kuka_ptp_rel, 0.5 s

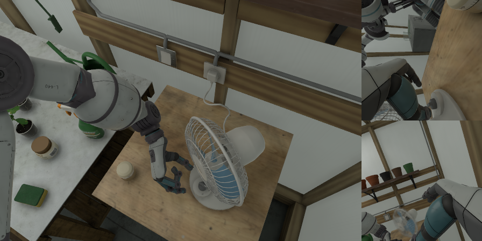R joints 23 132 25 134 68 14 116, 513 -15 506, -11 86 -49, 90 30 33, 119, tips 21 -14 152, 30 130 154, 6 130 155. L joints 1 136 -32 110 -145 -65 144, 538 453 93, 66 -44 -61, 56 83 1, 39, tips 21 -18 153, 21 -99 154, 9 -54 90. Torso joints 416. Camera 497 219 895, 10 49 -86, 95 -29 -5

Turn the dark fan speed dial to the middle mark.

R: PTP_REL {A1 -0.03, A2 0.00, A3 0.06, A4 0.01, A5 0.03, A6 -0.04, A7 -0.02}
L: PTP_REL {A1 2.70, A2 1.38, A3 -4.09, A4 -0.86, A5 -2.98, A6 -5.05, A7 -0.70}
L: GRIP(42.2)
L: SET_middle({middle_x 0.0, middle_y 0.4, middle_z 1.0})
